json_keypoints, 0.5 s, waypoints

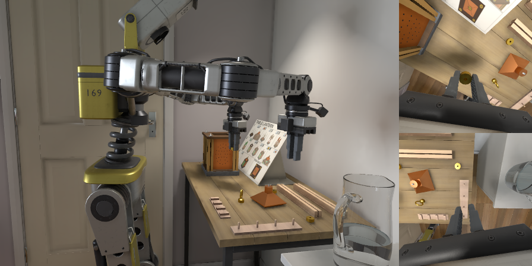R 535 -137 1015, 0 0 -100, 38 -92 0, 16. L 418 264 960, 0 0 -100, 48 -88 0, 25. Base. Camera 218 -959 1199, 4 99 -14, 100 -4 2
{"right": {"points": [535.4, -137.8, 1135.2, 528.4, -120.9, 1015.3, 542.1, -153.8, 1015.1]}, "left": {"points": [417.9, 264.8, 1080.3, 429.0, 244.6, 960.4, 407.4, 284.1, 960.2]}, "base": [0.0, 0.0, 0.000]}

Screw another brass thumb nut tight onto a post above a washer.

{"right": {"points": [535.4, -137.9, 1135.2, 528.5, -121.0, 1015.2, 542.2, -154.0, 1015.1]}, "left": {"points": [361.4, 381.3, 1139.3, 374.4, 372.0, 1019.2, 348.1, 390.9, 1019.3]}}
